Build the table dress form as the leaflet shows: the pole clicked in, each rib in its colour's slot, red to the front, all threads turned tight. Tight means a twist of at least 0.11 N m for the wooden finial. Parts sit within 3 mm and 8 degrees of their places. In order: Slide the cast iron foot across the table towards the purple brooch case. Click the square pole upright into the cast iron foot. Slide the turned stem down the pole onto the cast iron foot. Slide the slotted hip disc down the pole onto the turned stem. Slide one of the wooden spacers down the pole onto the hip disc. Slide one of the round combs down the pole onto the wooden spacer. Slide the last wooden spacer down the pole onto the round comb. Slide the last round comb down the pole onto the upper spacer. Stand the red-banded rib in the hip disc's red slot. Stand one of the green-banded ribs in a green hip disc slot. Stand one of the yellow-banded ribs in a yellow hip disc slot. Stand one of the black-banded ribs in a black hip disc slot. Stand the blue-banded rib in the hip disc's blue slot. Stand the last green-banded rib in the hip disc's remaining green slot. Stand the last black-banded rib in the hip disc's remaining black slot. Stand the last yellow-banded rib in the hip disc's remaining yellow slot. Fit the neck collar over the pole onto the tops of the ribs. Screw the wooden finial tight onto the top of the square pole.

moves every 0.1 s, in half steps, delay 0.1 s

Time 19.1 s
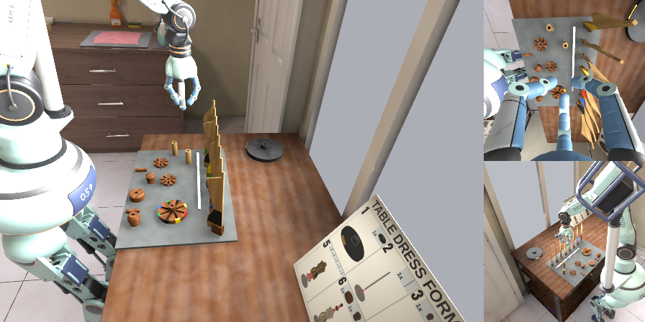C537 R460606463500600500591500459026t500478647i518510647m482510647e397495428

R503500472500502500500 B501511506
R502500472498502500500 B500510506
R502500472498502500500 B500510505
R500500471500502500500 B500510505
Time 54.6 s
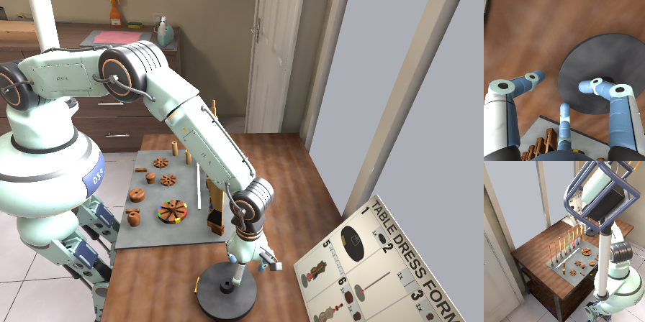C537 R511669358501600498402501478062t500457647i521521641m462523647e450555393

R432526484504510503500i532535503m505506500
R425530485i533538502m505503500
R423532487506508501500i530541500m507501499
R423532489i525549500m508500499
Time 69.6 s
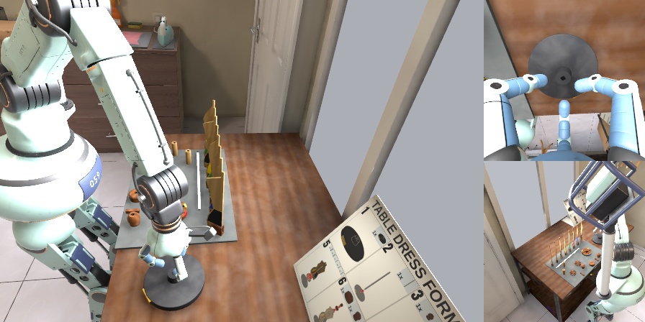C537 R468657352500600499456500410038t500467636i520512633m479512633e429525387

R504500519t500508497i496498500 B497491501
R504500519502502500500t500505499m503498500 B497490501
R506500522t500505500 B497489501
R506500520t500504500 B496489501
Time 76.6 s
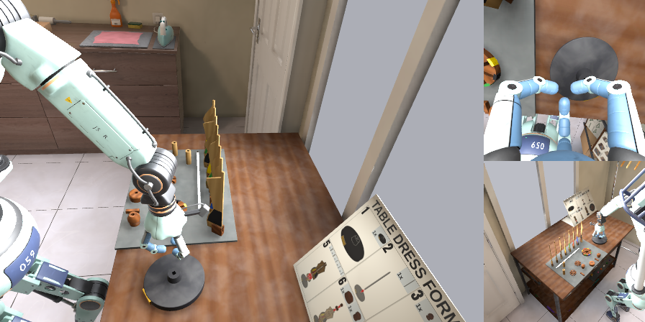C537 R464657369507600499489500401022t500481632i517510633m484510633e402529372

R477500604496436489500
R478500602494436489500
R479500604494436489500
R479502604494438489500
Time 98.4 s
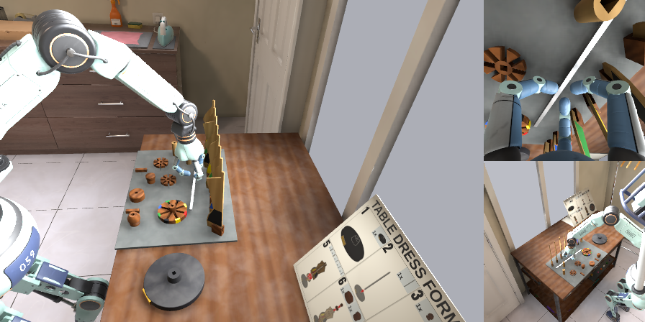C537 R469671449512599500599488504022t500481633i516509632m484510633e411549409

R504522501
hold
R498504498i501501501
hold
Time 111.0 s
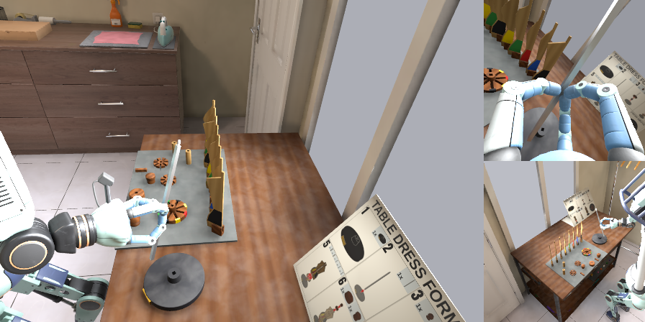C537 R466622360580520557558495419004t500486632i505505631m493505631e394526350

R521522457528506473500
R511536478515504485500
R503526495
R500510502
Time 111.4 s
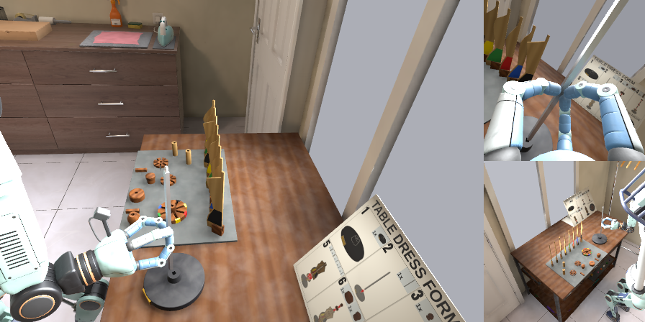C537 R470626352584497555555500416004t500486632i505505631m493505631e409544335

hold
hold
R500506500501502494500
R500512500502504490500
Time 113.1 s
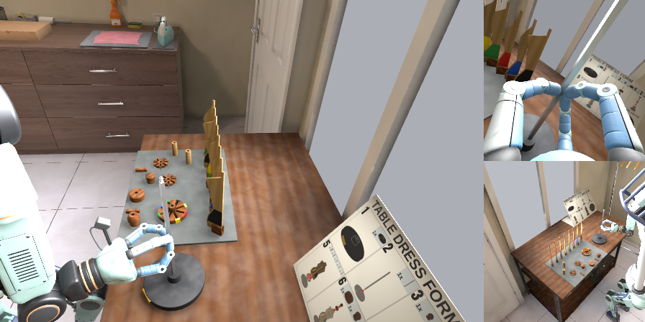C537 R470632352585493553553499415005t500485632i505505631m493505631e413551332

hold
hold
R500506500
R500510500
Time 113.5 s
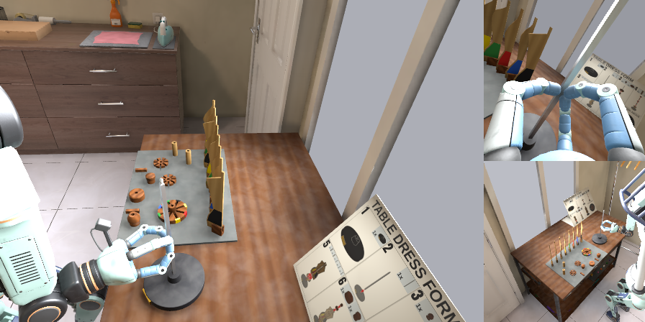C537 R470633352585493553553499415005t500485632i505505631m493505631e414551332

R500508500
hold
hold
hold
Rt500505498i495494496m505496497
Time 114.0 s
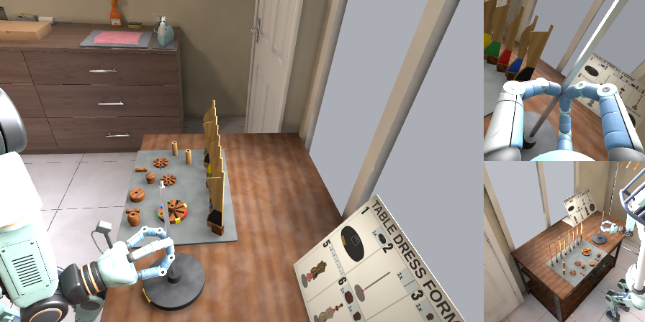C537 R470634352585493553553499415005t500485632i505505631m493505631e414552332

Rt500493508i509503510m492503510
Rt500465518i532516520m467518520
Rt500446516i556531516m449529517
Rt500449507i550528508m451528508
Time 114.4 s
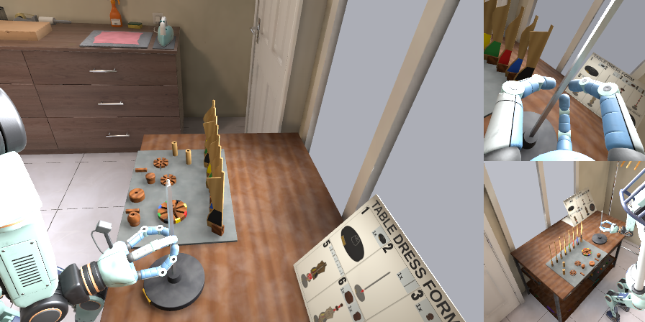C537 R470634352585493553553499415064t500455649i531518650m467519650e414552332

Rt500467498i534519498m466520498
Rt500482496i520511495m480512495
Rm489506497
Rt500497499
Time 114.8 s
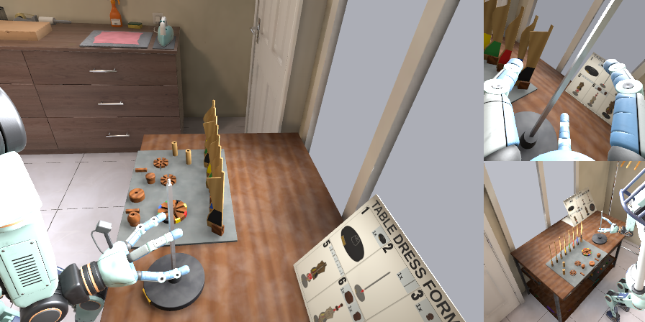C537 R470634352585493553553499415142t500420647i568539648m431540647e414552332

Rt500499500i503502499
Rt500499500
Rt500498500
R502486500495500507500t500512500i490494500m511494500
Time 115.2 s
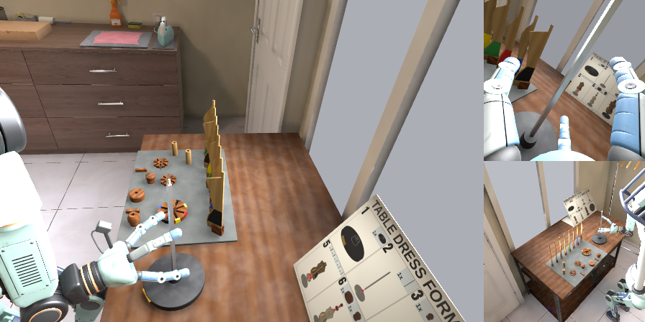C537 R470634352585493553553499415142t500419647i571541647m429541647e414552332

R506462499485498524500t500512500
R508444500479498535500t500511499i491495499
R506438499476500538500t500506499i491495499m508495499
R508438500474500538500t500506500i490495500m509495500
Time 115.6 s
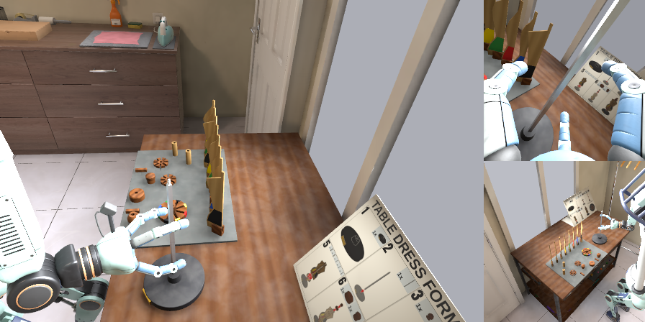C537 R471624352583519553554498416121t500432647i559534647m441534647e399531344

R508440500474500538500t500505500i489494500m509494500
R508440500476500538500t500506500i489494500m510494500
R510438500476500538500t500507500i490494500m510494500
R513438498474500538500t500507500i490494500m510495500
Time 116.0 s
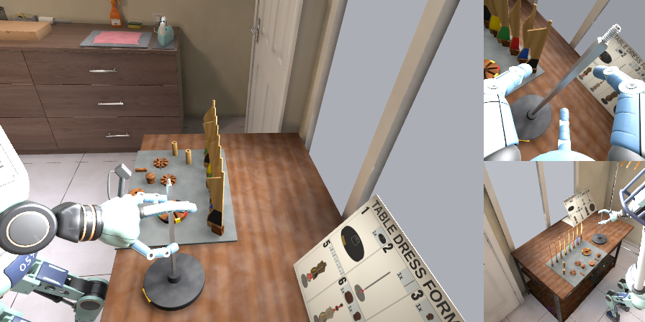C537 R473612352573550546555498416096t500439647i546527647m453527647e380517359

R513438498474500538500t500508500i490494500m510494500
R512440500476498538500t500508500i490494500m510494500
R512440500476498538500t500509500i496497500m509495500
R512442500476500538500t500509500i496497500m505498500
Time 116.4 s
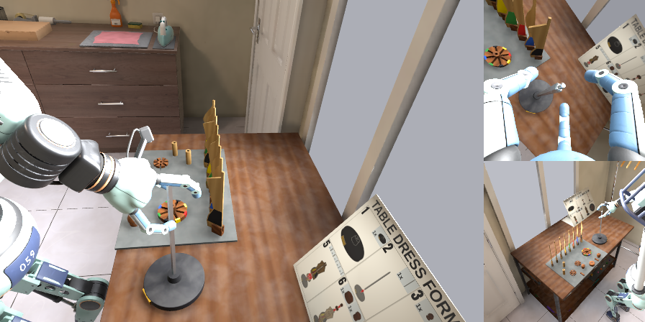C537 R475599352554577535556498417073t500449647i536521647m464521647e371514366

R512444500476500538500t500511500i497498500m503498500
R512444500476500538500t500501500m503498500
R512442500476500538500t500505499i491495498m509494498
R506452501477500536500t500502499i498499499m502499499
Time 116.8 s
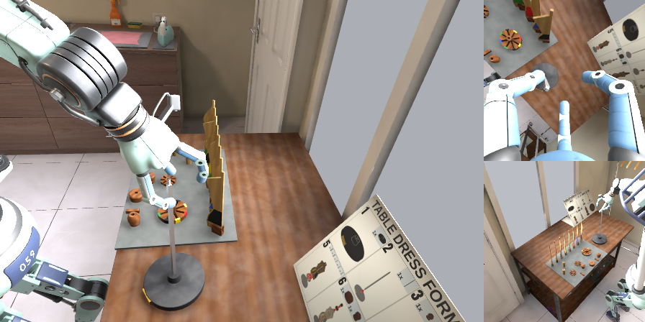C537 R476588352533592521557498418064t500456647i533519647m467519647e374515367

R495472503482498531500t500509499i493496498m507496498
R478486508482498529500t500504501i504502501m496503501
R459496510479498535500t500502501
R462500509482500529500m495503501
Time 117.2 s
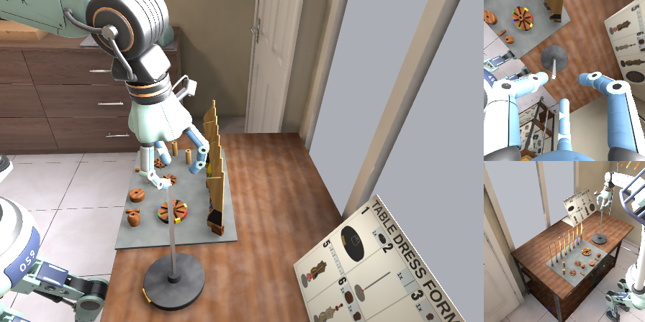C537 R471582352506600504558499419056t500463647i531517646m470518646e382518367

hold
R496500499499500504500
hold
hold
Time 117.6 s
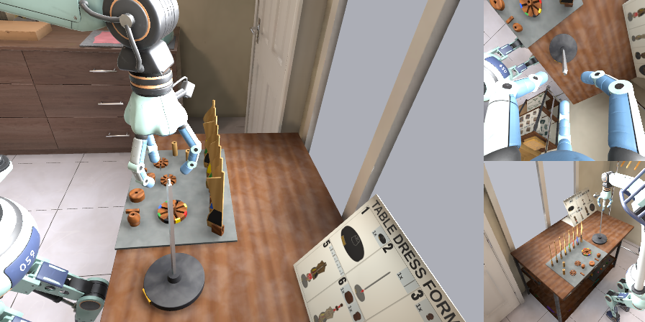C537 R469582352500600500558500418060t500462647i533519647m467519647e383518367

R503522507t500512500i490494500m510494500
R508544512
R508548510t500513500i489494500m511494500
R505540505t500513500i489494500m511494500
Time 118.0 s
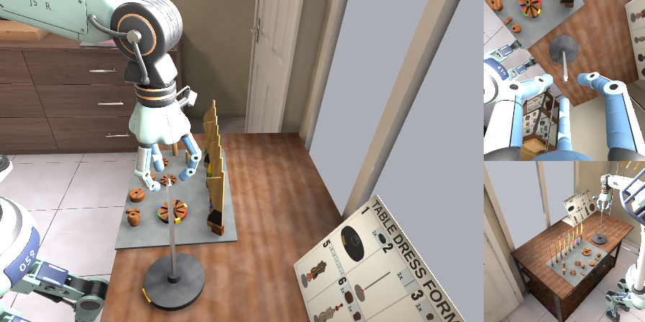C537 R470589354500600500558500418038t500474647i524513647m476514647e385519367

R500536502t500511500i489494500m511494500
R498532500t500504499i496498499m504497499
R498530500t500506497i492496496m508495496
R496528499t500502499i498499499m502499499
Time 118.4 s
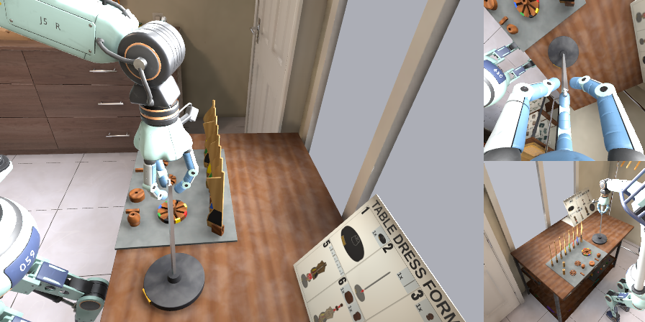C537 R470596354500600500558500418019t500483646i516509646m485509646e385519367

R496528497t500505498i494497498m506497498
R496528497t500504499i495497499m505497499
R496528497
R496528497
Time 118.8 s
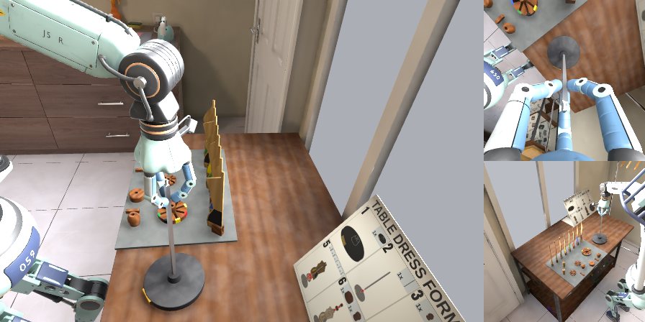C537 R469603354500600500558500418007t500488645i510506644m490506644e386519367

R496528497t500502500
R494530499
R494530499t500503499i497498499
R496528497t500502499i498499499m502500499
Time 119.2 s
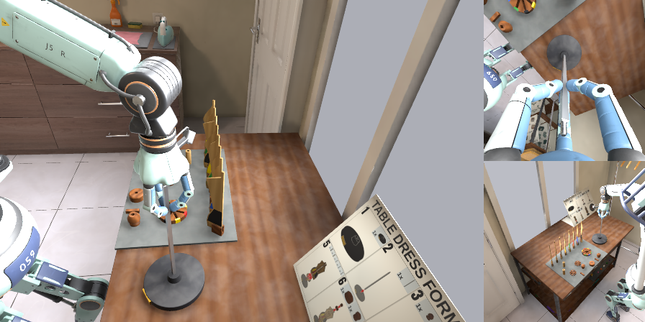C537 R468608353500600500558500418007t500489645i510506644m490505644e386520367

R498526498t500501500i499499500m501500500
R498524498t500499500i499500500m500501500
R498520500t500499501i500501500
R500516500t500498501m499501501
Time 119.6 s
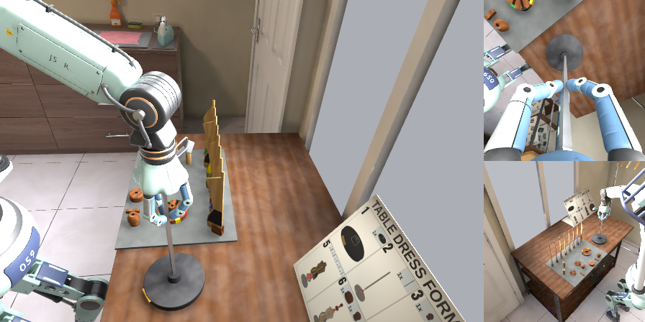C537 R468614353500600500558500418008t500489645i511506645m489506645e388520367

R500518500i501501501
R500522500t500497501i502502502m497502502
R500522500i502502502
Ri501501501m499501501
hold
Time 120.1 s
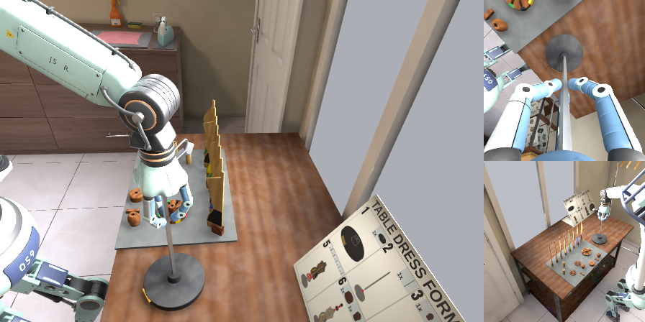C537 R468614353501600500558500418014t500485646i513508647m487508647e388520367

hold
R500512500
R500502500
R500492500
R500484500
R500486500
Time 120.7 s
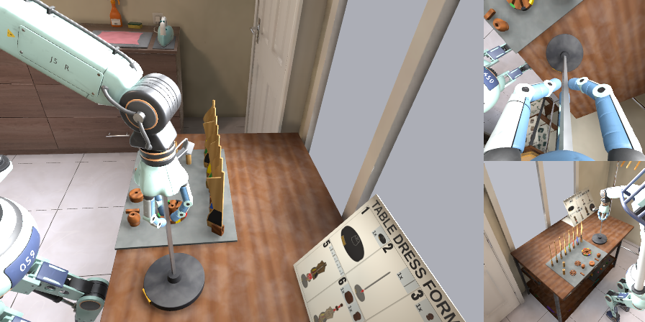C537 R468614353500600500558500418014t500485646i513508647m487508647e388520367

hold
hold
Rt500504500i496497500m505497500
hold
Rt500505500i495497500m505497500
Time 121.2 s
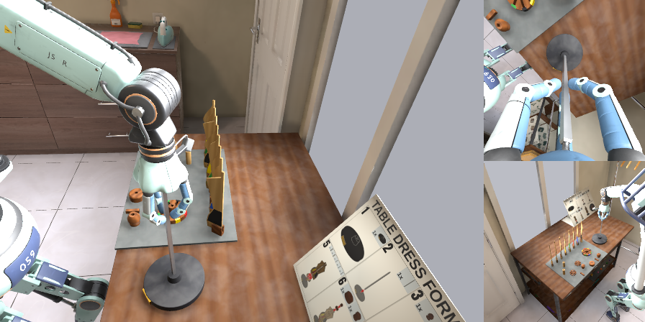C537 R468612353500600500558500418011t500487646i512507647m489507647e387520367

Rt500505500i499500499m501499499
hold
Rt500501499i494497497m505497497
R500500500t500504497i490494495m510495495
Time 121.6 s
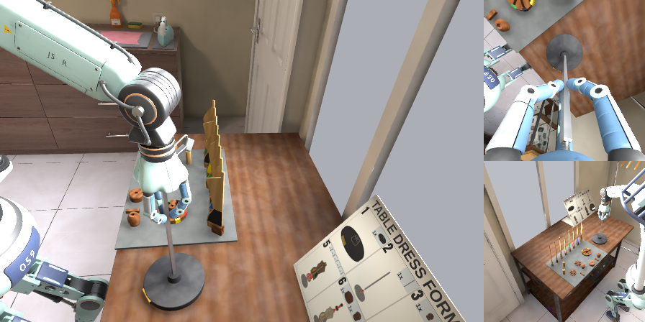C537 R468612353500600500558500418007t500491647i511507647m490506647e387520367

hold
Rm509496496
Ri491496496
Rm509497496
R500496500
R500494500
R500492500
R500490500
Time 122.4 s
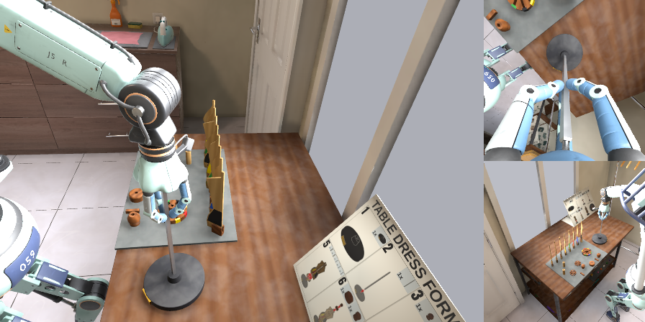C537 R468612353500600500558500418005t500491646i511505647m491504647e387520367

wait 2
R500496500
hold
Rt500503499i493498497m507498497
Rt500501500i498499499m503499499
Rt500499500i501501500m499501500
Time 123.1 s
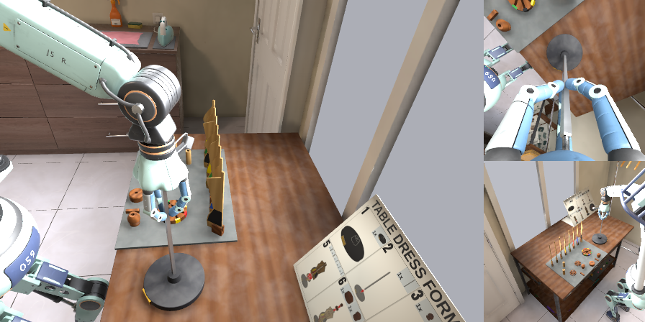C537 R468611353500600500558500418005t500491646i510504647m490504647e387520367

Rt500497500i503502500m497502500
Rt500495500i504503500m496503500
Rt500492500i505504499m494504499
Rt500494500i503503499m496503499
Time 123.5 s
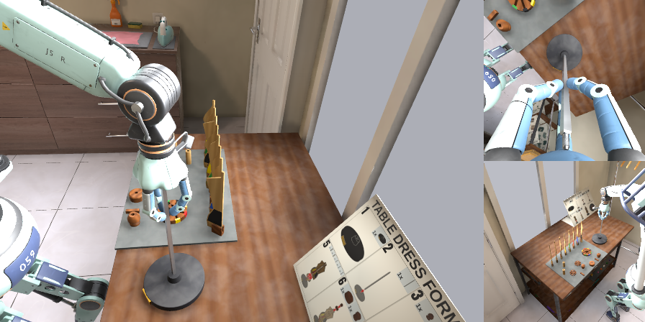C537 R468610353500600500558500418012t500487646i514506647m487506647e387520367

hold
hold
hold
R500464500t500494500i505504500m495503500
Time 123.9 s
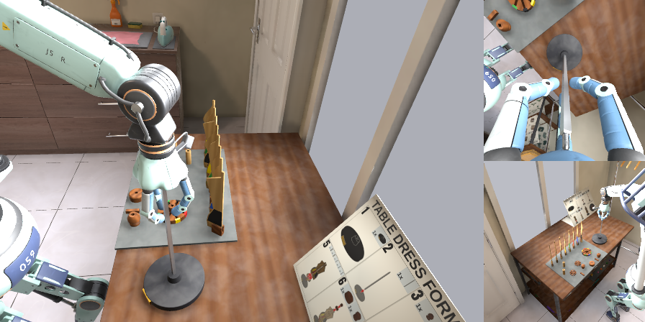C537 R468610353500600500558500418020t500482646i516509646m484509647e387520367

R500426500t500485500i513508500m487508500
R500408500
R500408502
R492436511
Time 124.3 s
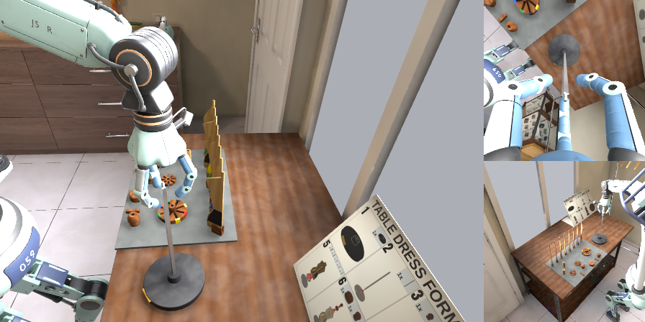C537 R468592353500600500558500418048t500468646i527516646m472516647e383518367

R482476521500498502500m499501500
R471526535500496502500
R464564546500494500500
R462576549500494500500
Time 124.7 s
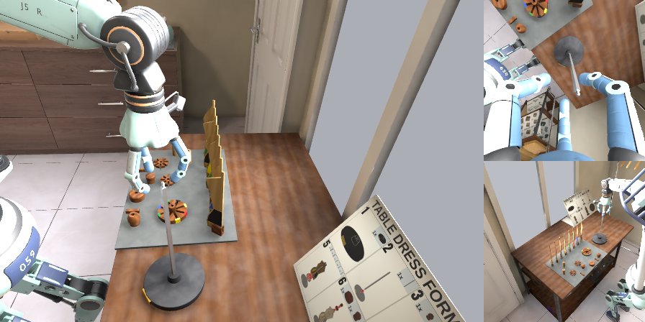C537 R462596360500600500560500420050t500467646i529517646m471517647e377516369

R460580549500494500500
R460580549502494500500
R460582549502494500500
R460582549500496500500
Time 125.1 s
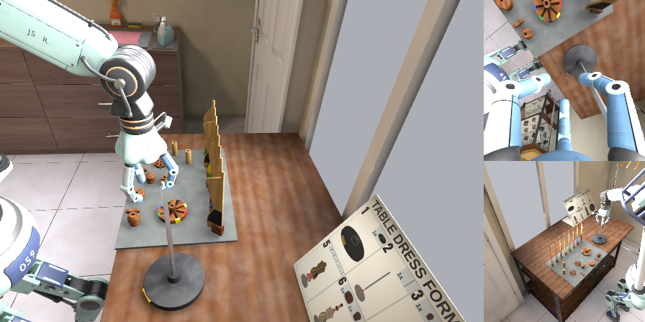C537 R453614371500600500564500423050t500467646i529517646m471517647e374515371

R460578547500494500500
R460580549502494500500
R460580549502494498500
R458580549
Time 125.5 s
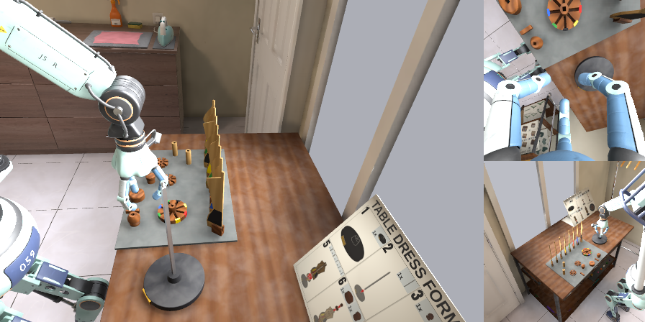C537 R445629380500600500566500425050t500467646i529517646m471517647e375515372

R460576547500496500500
R460578547500494500500
R462578548502494500500
R465574544502494500500
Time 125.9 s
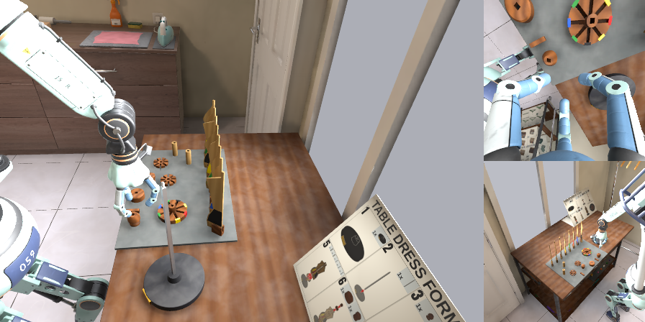C537 R435649392500600499570500428050t500467646i529517646m471517647e384519377

R468562538
R479536522502498500500
R493512507
hold
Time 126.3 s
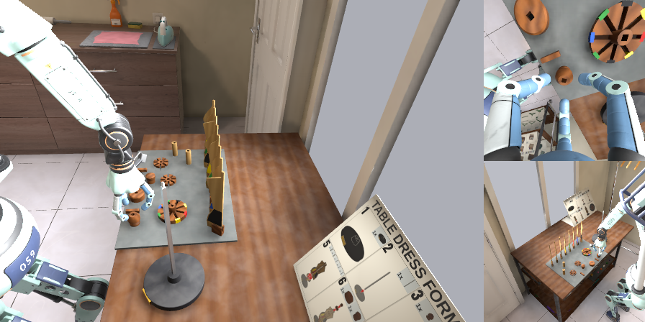C537 R431658397500600500571500430050t500467646i529517646m471517647e389521380

hold
R502518500
R502538502
R502544500
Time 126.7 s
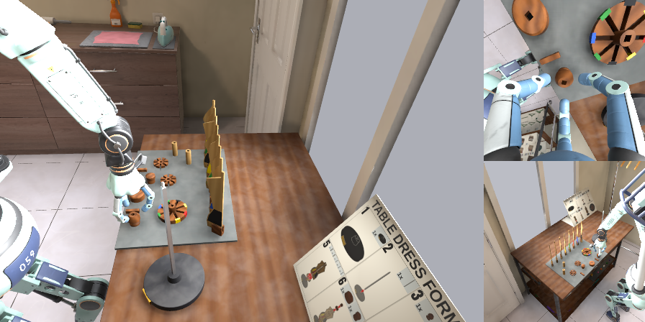C537 R431662397499600500571500430050t500467646i529517646m471517647e392524381

R502536500
R500520500
hold
hold
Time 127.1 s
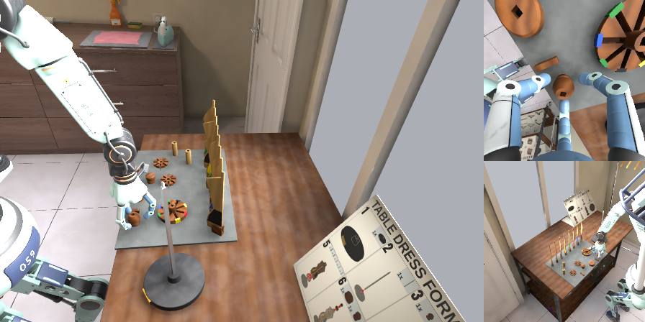C537 R431667397499600500571500430050t500467646i529517646m471517647e397526383

hold
Rt500505500i496498500m504497500
hold
Ri496498500m504497500
Rt500505500i496498500m504498500
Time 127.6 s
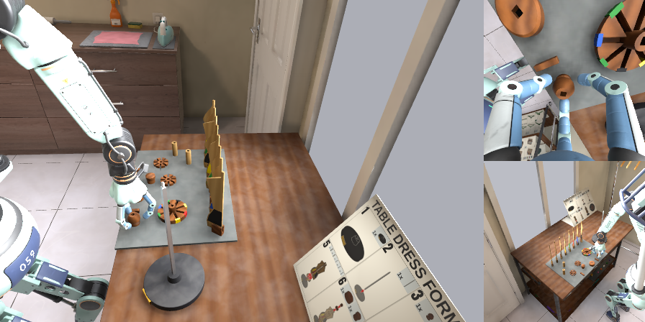C537 R431667397500600500571500430044t500471646i526515646m474515647e397526383

Ri496498500m504498500
Rt500504500i496498500m504498500
Rt500505500i496497500m504498500
Ri496497500m505497500
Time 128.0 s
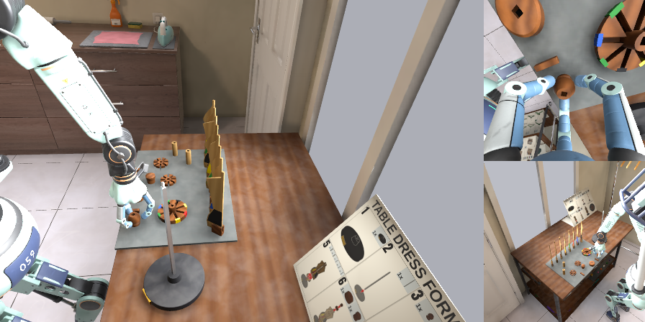C537 R431667397500600500571500430034t500475647i522513646m478513647e397526383

Rt500501499i499499499m502499499
Rt500504498i495497497m506496497
Rt500505497i493496496m508495496
Ri493496497m507496497
